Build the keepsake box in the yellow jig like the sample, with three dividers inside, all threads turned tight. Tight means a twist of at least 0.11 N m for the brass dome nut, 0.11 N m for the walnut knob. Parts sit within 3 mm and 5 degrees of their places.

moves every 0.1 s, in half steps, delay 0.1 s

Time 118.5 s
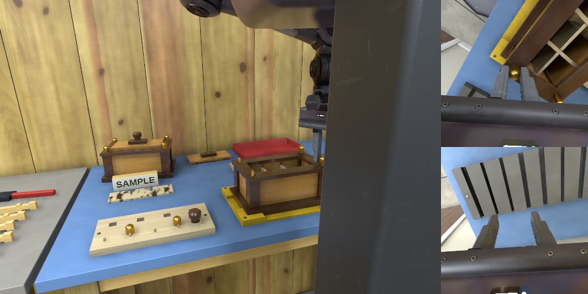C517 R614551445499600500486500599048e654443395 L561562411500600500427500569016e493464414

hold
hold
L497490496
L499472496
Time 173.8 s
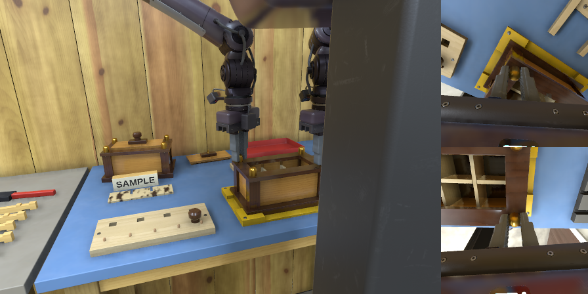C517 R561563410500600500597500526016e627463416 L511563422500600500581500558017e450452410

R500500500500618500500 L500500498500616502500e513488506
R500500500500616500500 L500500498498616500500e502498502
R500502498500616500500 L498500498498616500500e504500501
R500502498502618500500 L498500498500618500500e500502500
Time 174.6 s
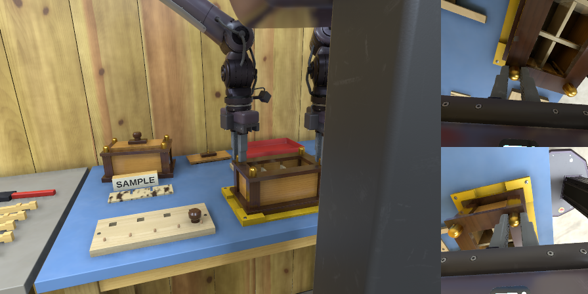C517 R561563410500600500503500400016e630470413 L511563422500600500539500408017e453448412

R500502498500616500500 L500500498500618502500e504506501
R500502498500616500500e498498502 L500500498500618502500
R500500498500612500500 L500500498500612500500
R500500498500602500510e501508496 L500500498500600500510
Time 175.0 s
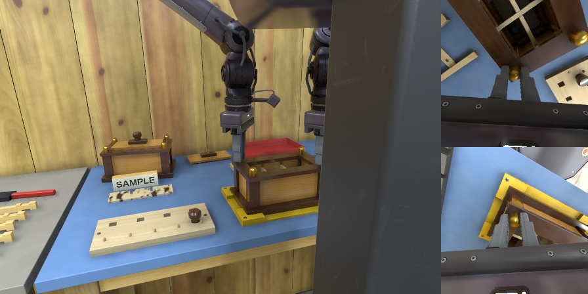C517 R561563410500600500424500435016e630469413 L511563422500600500452500412017e454447412

R500500498500568500508 L500500498500566500508
R500500498500532500500 L500500498500532500500
L498500498500512500500
R500500498502502500500
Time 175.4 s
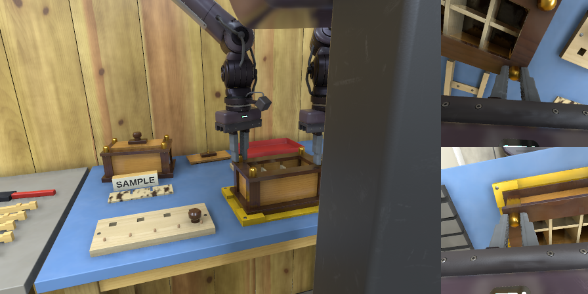C517 R561563411500600500401500483016e630471412 L511563422500600500414500448022e457443413

hold
R499500496500500500500 L502498498
hold
hold
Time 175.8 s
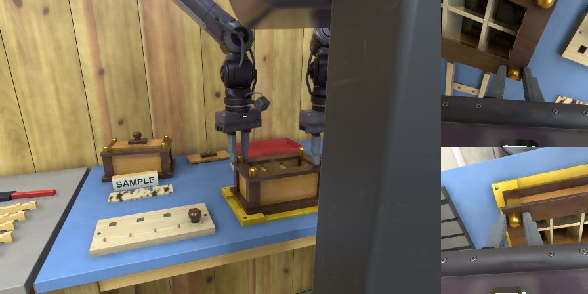C517 R561563411500600500401500484024e630471412 L511563422500600500414500450025e457442413

R498498498
hold
hold
R500498498500450500500 L500498498500450500500
R500498498500400500500e494480511 L500498498500400500500
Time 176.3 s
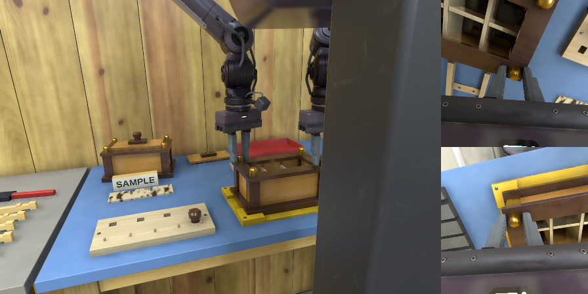C517 R561563411500600500402500479024e630471412 L511563422500600500417500445025e458442413

R500498498500384500500 L498498498500384500500
R500498498500384500500 L498498498500384500500
R499498496500384500500e490478512 L500500498502384500500
R500498498500382500500 L499500496502384500500
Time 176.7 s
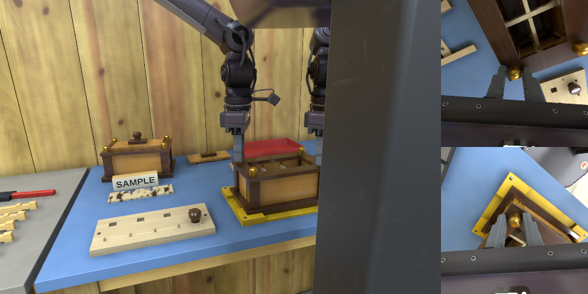C517 R561563411500600500454500411024e629467414 L511563422500600500489500401025e452450411

R500500498500382500500 L499500496500384500500
R500500498500384500500e486474514 L500498498500382500500
R500498498500384500500 L500498498500382500500
R500498498500384500500 L500500498500384500500
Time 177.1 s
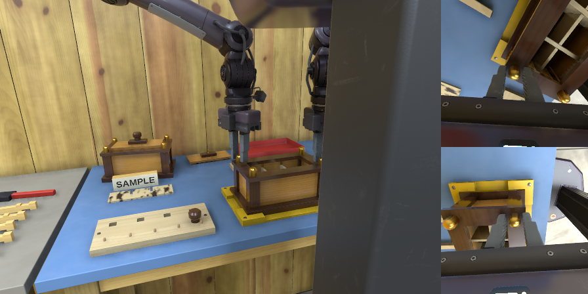C517 R561563411500600500541500409024e627462417 L511563422500600500572500430025e448457409

R500498498500384500500 L500500498502384500500e494526491
R500498498500384500500 L500498498502384502500
R500500498500384500500e482472513 L502498498500384500500
R501500496500382500500 L502500498500384500500
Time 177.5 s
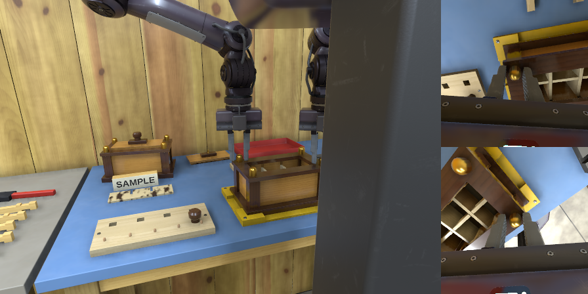C517 R561563411501600500597499475024e624457419 L511563422500600500599500512025e446463406

R500498498500382500500 L500500498500382500500
R500498498500384502500e481470509 L498498498502382500500e499508496
R502498498500384500500e492486503 L499498496502384500500e502498502
R500498498500384500500e498500500 L502498498500384500500e502502500
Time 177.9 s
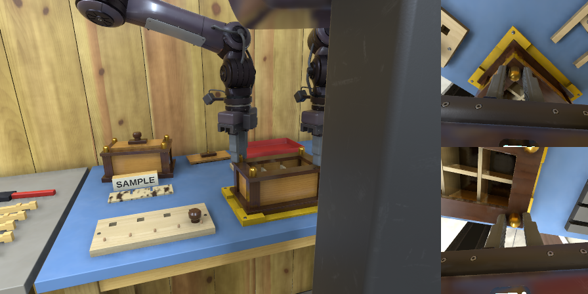C517 R561563411500600500579500561024e620450422 L511563422500600501552500585025e445468404

R500500498500384500500e502504500 L502500498500384500500e502500502
R500500498500386500500 L500500498500386500500e504502501
R502500498500402500500e502502500 L500498498500402500500e503496504
R500498498500424500484 L500498498500424500484
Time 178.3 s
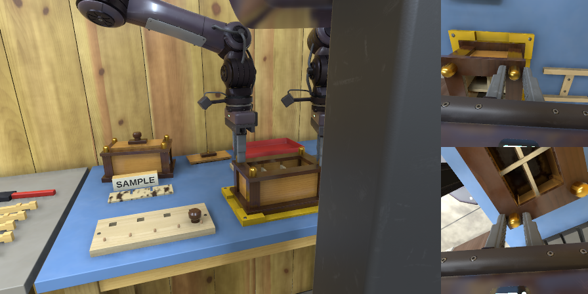C517 R561563411500600500505500600024e619450422 L511563422500600500468500595025e445468404

R502498498500452500500 L502498498500452500500
R500498498500476500500 L499500496500476500500e500500500
R500500498500490500500 L500500498500490500500
R500500498 L500498498
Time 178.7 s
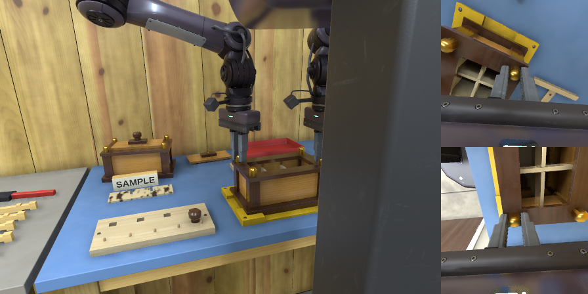C517 R561563410500600500473500596017e619449422 L511563422500600500440500580017e445468404

hold
hold
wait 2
R500500498500550500500 L500500498500550500500
R500502498500600500500 L500500498500600500500
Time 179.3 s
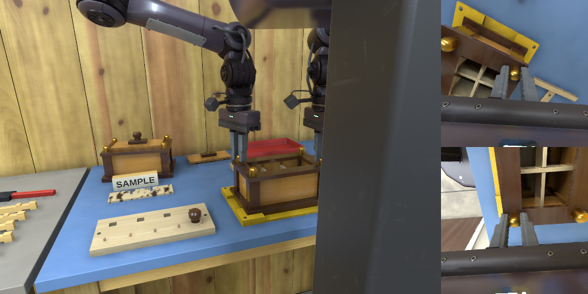C517 R561563410500600500478500598016e619449422 L511563422500600500444500583016e445468404

R500502498500616500500 L500500498500614500500e508472513
R500502498500616500500 L500500498500616500500
R500502498502616500500 L500500498500618500500
R500502498502618500500 L500500498500616500500e512470514
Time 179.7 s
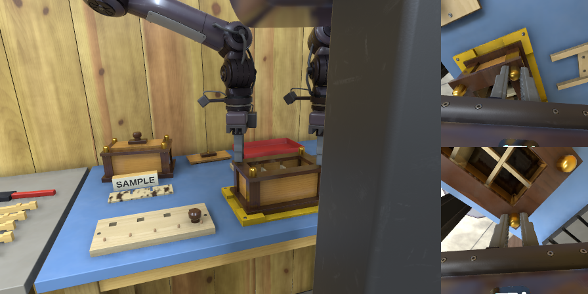C517 R561563410501600500561500579016e623455420 L511563422500600500529500596016e446463406

R500502498500618500500 L500500498500616500500
R500502498500618500500 L500500498500616500500
R500502498502618500500e511522490 L500500498500618500500
R500502498502618500500 L500500498500618500500
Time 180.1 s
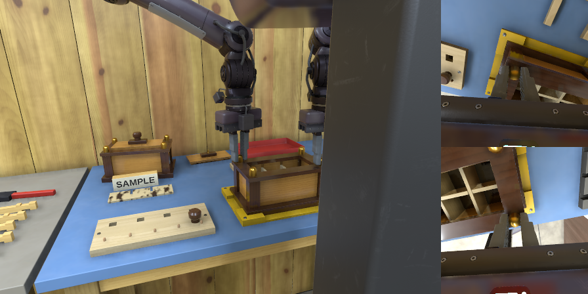C517 R561563410500600500600500502017e627462417 L511563422500600500593500538016e448457409

R500500498500620500500 L500500498500618500500
R500500498500616500500 L499500496500614500500e522466513
R500500498500592500500 L499500496500590500500
R500500498500564500500e501508496 L500498498500564502500e509492507
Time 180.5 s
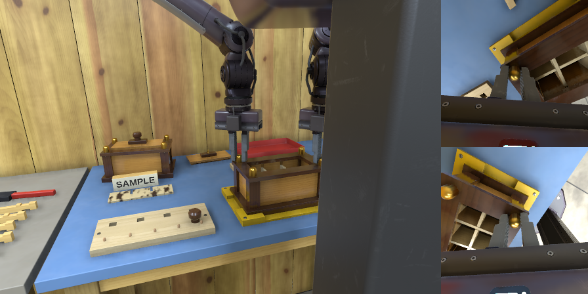C517 R561563411501600500567500426017e629467414 L511563422500600500589500455017e452450411

R498500498500542500500 L500498498500542500500e500512498
R498500498500526500500 L500498498500528500500
R498500498500516500500 L500498498500518500500
R498500498502512500500 L500498498500510500500
